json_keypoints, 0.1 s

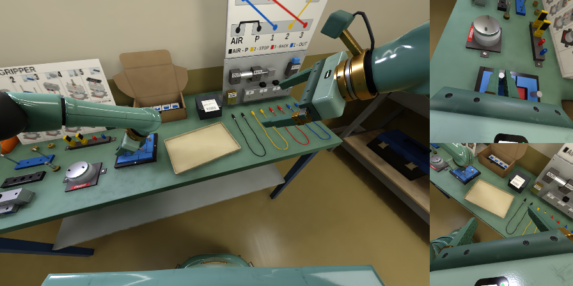R 435 -153 304, 54 51 -67, 82 -48 29, 110. L 496 363 51, -11 75 -66, 99 15 0, 12. Base. Camera 152 -2 498, 65 -1 -76, -2 -100 0
{"right": {"points": [370.7, -213.8, 385.4, 381.7, -121.6, 285.3, 488.8, -184.5, 323.7]}, "left": {"points": [510.1, 273.4, 129.4, 512.2, 365.2, 50.6, 480.8, 360.5, 50.6]}, "base": [0.0, 0.0, 0.000]}

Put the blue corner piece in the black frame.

{"right": {"points": [370.8, -213.7, 385.3, 381.8, -121.6, 285.2, 489.0, -184.4, 323.6]}, "left": {"points": [510.5, 273.4, 128.9, 518.4, 366.2, 50.1, 475.2, 359.6, 50.2]}}
